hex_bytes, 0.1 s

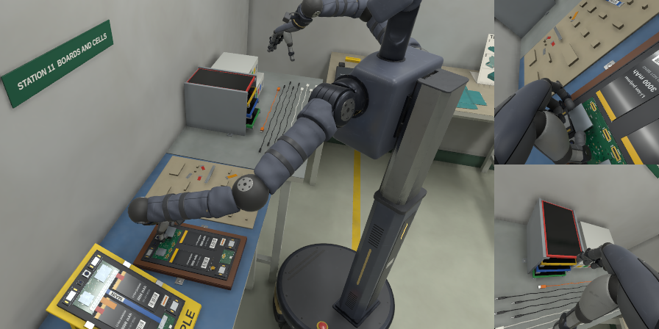R 155 529 1401, 0 100 0, -67 0 74, 96, tips 15 -12 123, 21 106 124, 4 106 125, -13 107 122, -28 104 102. L -214 926 828, 1 100 0, -24 0 -97, 23, tips 16 -20 107, 17 -72 108, 6 -44 63, -10 -42 56, -22 -42 51. Base. Camera 957, 3 61 79, 100 -5 0

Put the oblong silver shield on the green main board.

800800800800800800000800800800800800800800800800800800800800800800800800800800800800EB3800800800800800800800800800800800800800800800800800800
